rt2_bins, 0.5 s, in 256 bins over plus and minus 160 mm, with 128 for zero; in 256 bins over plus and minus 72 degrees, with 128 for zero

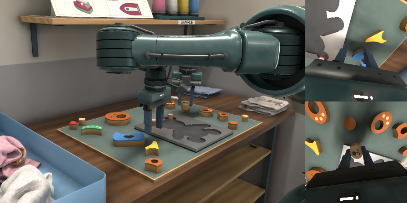R 492 -87 74, 0 -1 -100, -85 -53 0, 33. L 407 187 66, 1 0 -100, -13 99 0, 49. Base. Camera -184 841 401, 65 -71 -28, -73 -68 3

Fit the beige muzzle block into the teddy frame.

0 97 209 127 129 128 71 185 60 200 129 128 128 141 142 128 128 128
